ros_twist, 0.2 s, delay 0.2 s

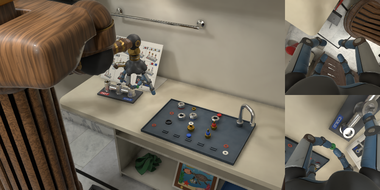R 715 -59 107, -1 0 -100, 96 -28 -1, 15, tips 0 -17 162, 122 0 174, 0 17 162, -121 1 174. L 436 300 275, 0 0 -100, -26 -96 0, 60, tips 0 40 179, 39 0 179, 0 -40 179, -40 0 179. Base. Camera -692 -786 1067, 75 37 -54, 40 -91 -6

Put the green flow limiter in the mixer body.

right_twist: {linear: {x: 0.058, y: 0.214, z: 0.002}, angular: {x: 0.02, y: 0.01, z: 0.04}}
right_gripper: {position: 0.000}
right_thumb: {thumb_x: 0.000, thumb_y: 0.000, thumb_z: 0.000}
right_index: {index_x: 0.000, index_y: 0.000, index_z: 0.000}
right_middle: {middle_x: 0.000, middle_y: 0.000, middle_z: 0.000}
right_ring: {ring_x: 0.000, ring_y: 0.000, ring_z: 0.000}
left_twist: {linear: {x: 0.000, y: 0.000, z: 0.000}, angular: {x: 0.00, y: 0.00, z: 0.00}}
left_gripper: {position: 0.060}
left_thumb: {thumb_x: 0.000, thumb_y: 0.000, thumb_z: 0.000}
left_index: {index_x: 0.000, index_y: 0.000, index_z: 0.000}
left_middle: {middle_x: 0.000, middle_y: 0.000, middle_z: 0.000}
left_ring: {ring_x: 0.000, ring_y: 0.000, ring_z: 0.000}
cmd_vel: {linear: {x: 0.000, y: 0.000}, angular: {z: 0.00}}
